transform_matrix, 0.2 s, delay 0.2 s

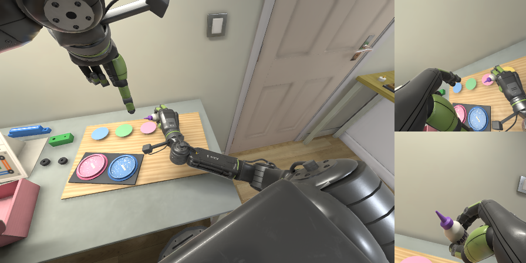R 573 -125 128, 82 11 -56, 56 -34 76, 27, tips 14 25 125, 24 66 125, 6 68 125, -10 43 56, -22 42 51. L 425 -38 377, 0 0 -100, -100 0 0, 96, tips 15 12 123, 24 -105 124, 6 -106 125, -10 -40 66, -21 -39 60. Base. Camera 89 -39 591, 55 -32 -77, -50 -87 0
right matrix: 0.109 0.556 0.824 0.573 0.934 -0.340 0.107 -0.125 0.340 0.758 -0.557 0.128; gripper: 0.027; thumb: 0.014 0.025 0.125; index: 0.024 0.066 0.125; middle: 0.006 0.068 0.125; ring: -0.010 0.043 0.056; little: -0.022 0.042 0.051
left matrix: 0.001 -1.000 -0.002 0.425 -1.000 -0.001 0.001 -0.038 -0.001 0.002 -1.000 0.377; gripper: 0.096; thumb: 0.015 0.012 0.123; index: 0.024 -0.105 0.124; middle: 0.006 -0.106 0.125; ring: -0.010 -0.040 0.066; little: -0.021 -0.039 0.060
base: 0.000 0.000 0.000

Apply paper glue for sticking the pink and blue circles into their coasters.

right matrix: 0.313 0.441 0.841 0.562 0.572 -0.794 0.203 -0.212 0.758 0.418 -0.501 0.100; gripper: 0.012; thumb: 0.016 0.036 0.122; index: 0.023 0.062 0.124; middle: 0.006 0.063 0.123; ring: -0.010 0.043 0.055
left matrix: 0.001 -1.000 -0.001 0.425 -1.000 -0.001 0.002 -0.038 -0.002 0.001 -1.000 0.377; index: 0.023 -0.106 0.124; little: -0.021 -0.039 0.061
